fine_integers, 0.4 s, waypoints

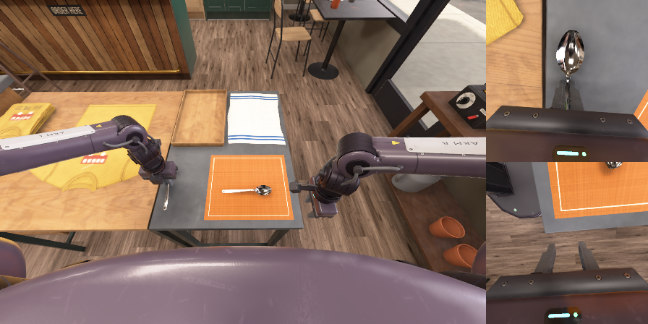R 316 -223 66, 0 0 -100, 100 1 0, 40. L 430 290 15, 0 0 -100, 3 -100 0, 6. Base. Head 0 57. Camera 125 0 645, 54 0 -84, 0 -100 0
31600,-22267,6614,-22078,-22310,-22,3969,43029,29011,1515,-31395,-474,21,558,0,0,0,4,9987

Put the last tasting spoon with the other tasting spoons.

31602,-22307,6603,-22130,-22322,12,3969,43018,28235,4764,-31393,-432,-46,0,4,-10,-1,-75,9980
